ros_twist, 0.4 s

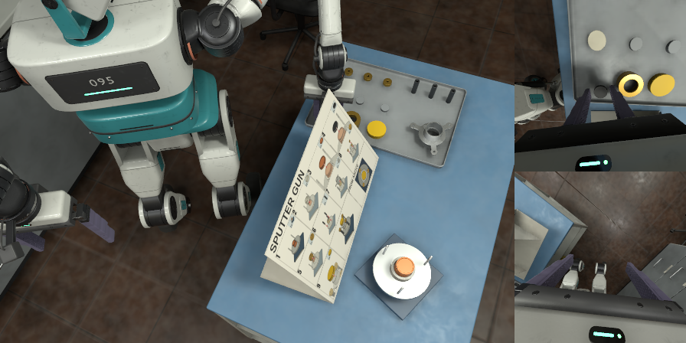R 433 -79 358, 0 0 -100, 0 -100 0, 128. L 44 475 17, 8 -3 -100, 30 95 0, 46. Base. Camera 726 337 1127, -44 -6 -89, 9 99 -12

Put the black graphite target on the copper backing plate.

right_twist: {linear: {x: 0.000, y: 0.000, z: 0.000}, angular: {x: 0.00, y: 0.00, z: 0.00}}
right_gripper: {position: 0.128}
left_twist: {linear: {x: 0.000, y: 0.000, z: 0.010}, angular: {x: 0.00, y: 0.00, z: -0.02}}
left_gripper: {position: 0.000}
cmd_vel: {linear: {x: 0.000, y: 0.000}, angular: {z: 0.000}}
